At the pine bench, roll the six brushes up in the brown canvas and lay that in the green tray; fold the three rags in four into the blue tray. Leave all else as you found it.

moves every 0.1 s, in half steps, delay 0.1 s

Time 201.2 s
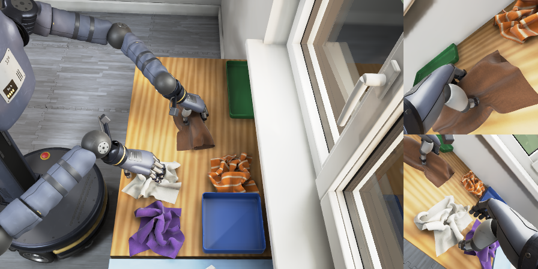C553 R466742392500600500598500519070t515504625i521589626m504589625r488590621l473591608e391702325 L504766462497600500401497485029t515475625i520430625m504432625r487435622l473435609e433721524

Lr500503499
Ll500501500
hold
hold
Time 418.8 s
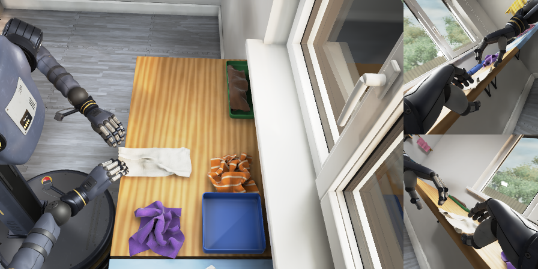C553 R440762403551565556544424549045t515518625i521578625m504578626r488580622l473581609e393723290 L433768436552568448452573548044t515482624i521424625m504424625r487424621l473421610e342742530

R473520489 L502500498
R483520494498502502500
R492516497496502502500
R496512498
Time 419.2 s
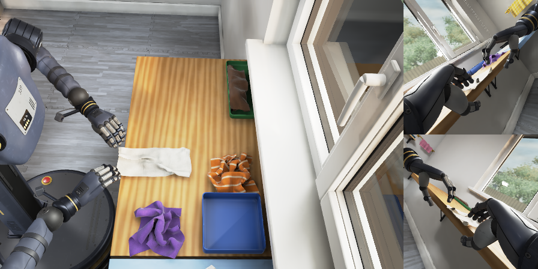C553 R435766400550566555544425549048t515515624i521578625m504578625r488579622l472581609e389722288 L434768436552568448452573548044t515482624i521424625m504424625r487424621l473421610e343742529

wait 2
R500500500
hold
Rr500499500
R506500503498500502500 L506500495
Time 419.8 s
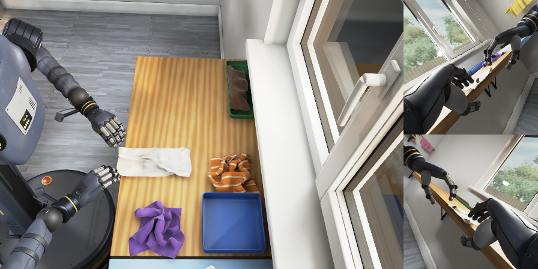C553 R434768400550567555545425550048t515515624i521578625m504578625r488579622l472581609e388723288 L434768436552568448452573548044t515482624i521424625m504424625r487424621l473421610e343742529

R511500509t500501500i500499500l500499500 L513500491500500502500t500499500i500501500l500501500
R518498516498502502500m500499500 L519500488m500501500
R520500518m499500500r500499500l500499500 L520500484r500501500
R522500518498502502500t500505500i500497500m500498500l500499500 L522500483t500495500i500502500m501502500
